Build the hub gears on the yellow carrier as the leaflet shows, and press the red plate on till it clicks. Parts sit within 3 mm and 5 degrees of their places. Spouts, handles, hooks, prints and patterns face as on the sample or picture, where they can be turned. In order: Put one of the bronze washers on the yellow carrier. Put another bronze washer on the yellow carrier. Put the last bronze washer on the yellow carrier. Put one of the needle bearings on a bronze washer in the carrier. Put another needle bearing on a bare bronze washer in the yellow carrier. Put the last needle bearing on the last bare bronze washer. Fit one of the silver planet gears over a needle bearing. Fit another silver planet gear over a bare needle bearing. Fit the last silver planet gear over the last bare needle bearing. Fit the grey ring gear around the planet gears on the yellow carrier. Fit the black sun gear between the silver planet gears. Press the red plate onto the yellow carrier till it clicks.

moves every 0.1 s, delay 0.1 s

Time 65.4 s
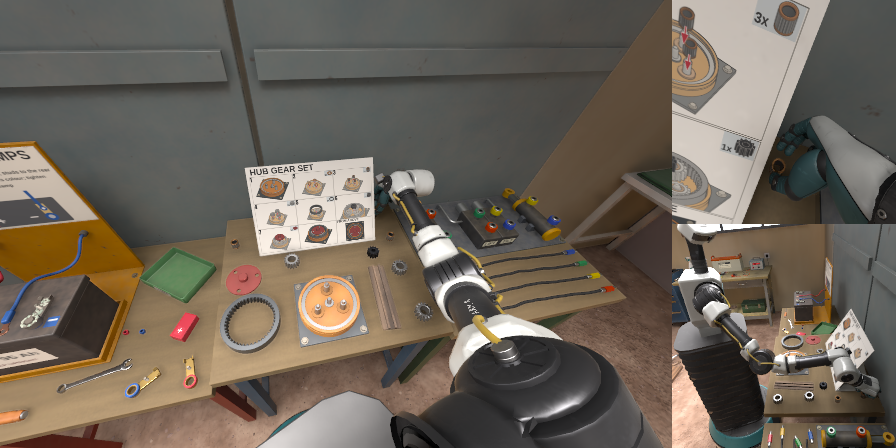C546 R540646417471596498493500600032t515524624i524570625m506571625r491540566l478539559e559599313

R500508498i500495500m500495500
R500504498t500504500i500495500m500495500
R500502499t500504500i500495500m500495500
Rt500504500i500495500m500495500
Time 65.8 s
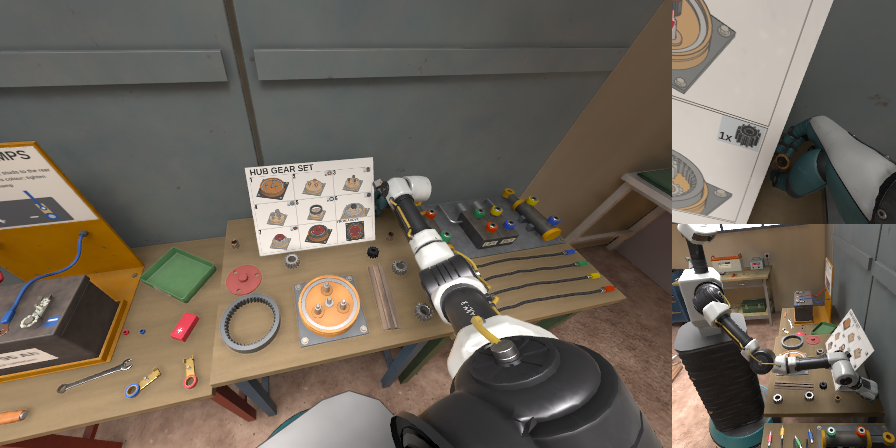C546 R540650417471596498495501600022t515527624i524564625m506565625r491540566l478539559e558600313

Rt500499500i500495500m500501500
Ri500495500
Rt500506499i499498499m500497499
Rt501516496i499495498m500492498r499500498l500501498
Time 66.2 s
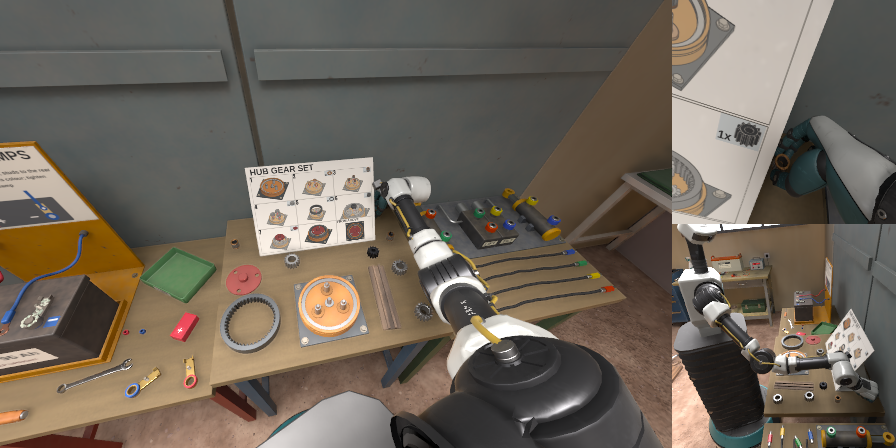C546 R540651417471596498495501600018t515528625i524560626m506563626r491540566l478539559e557600313

Rr500500497l501500497
R499495498t501512497m500494498l501501497
R499491498t501514496i499494498m500492497r500500497l501501498
R500484499t501516495i498493497m499491496r500500497l501501498
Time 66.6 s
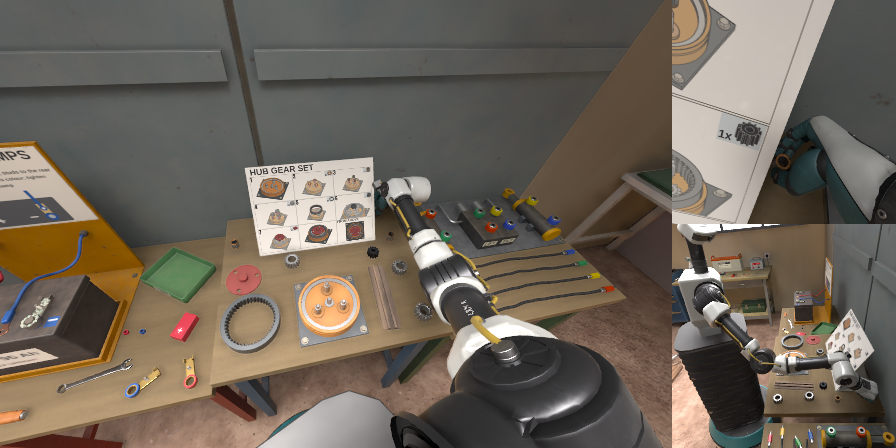C546 R540651417471596498495501600015t515531624i524559625m506562626r490540564l479539557e557600313

R500478499l500500498
R500476498r500500497l500500498
R500479498i499494498l500500498
R500487499
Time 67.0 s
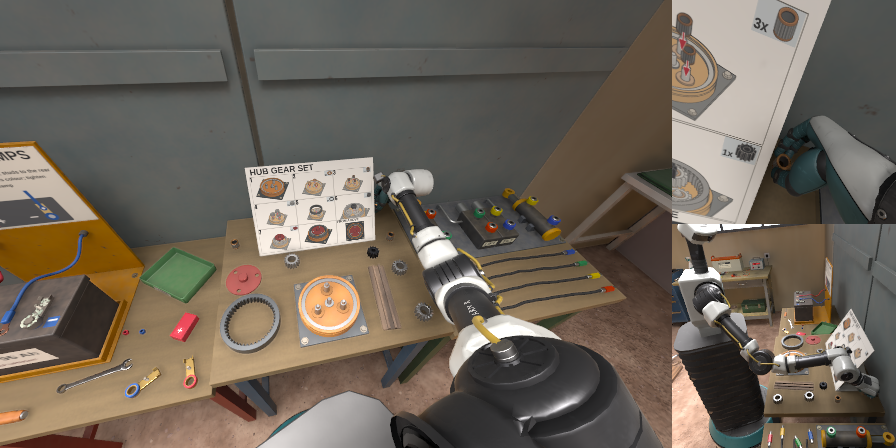C546 R540645417471596498495501600014t515531624i523559625m506562625r490540561l479540555e560599313

Rr500501497l500501498
hold
R499497498
hold
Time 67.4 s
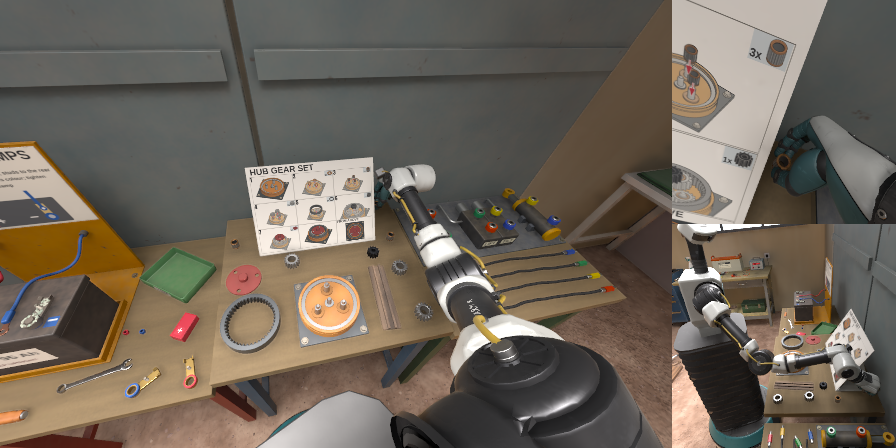C546 R540641417471596498495501600014t516531624i523559625m505562625r491541557l479541552e561599313

Rt501515495r499501499l500501499
R502492498500501500500
R506483497
R512470495499501500500
